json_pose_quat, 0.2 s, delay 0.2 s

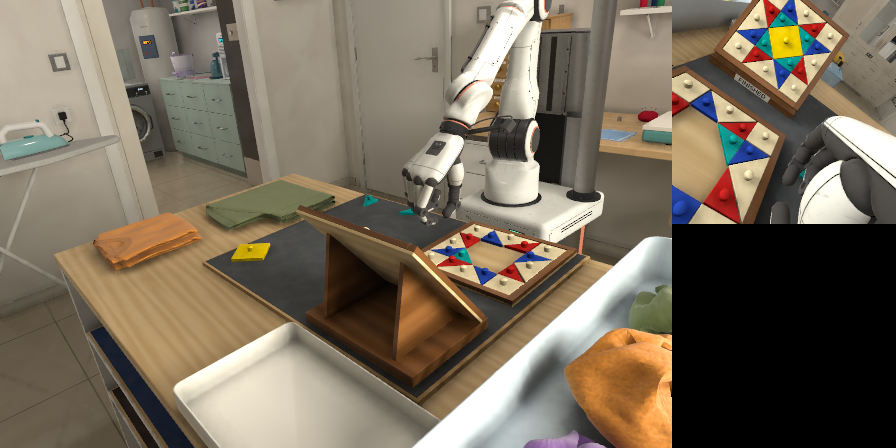R 492 104 57, 0 0 -100, 100 3 0, 11, tips 24 43 154, 25 90 157, 9 61 105, -14 57 94, -31 55 84. Base. Camera 1251 775 510, -53 -75 -40, -79 61 -10
{"arm": {"position": [0.492, 0.104, 0.057], "rotation": [0.002, -0.696, -0.718, -0.001], "gripper": 0.011, "thumb": [0.024, 0.043, 0.154], "index": [0.025, 0.090, 0.157], "middle": [0.009, 0.061, 0.105], "ring": [-0.014, 0.057, 0.094], "little": [-0.031, 0.055, 0.084]}, "base": [0.000, 0.000, 0.000]}

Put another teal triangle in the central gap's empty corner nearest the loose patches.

{"arm": {"position": [0.477, 0.069, 0.058], "rotation": [0.002, -0.628, -0.778, -0.002], "index": [0.024, 0.090, 0.156], "middle": [0.009, 0.062, 0.105], "little": [-0.030, 0.055, 0.083]}}
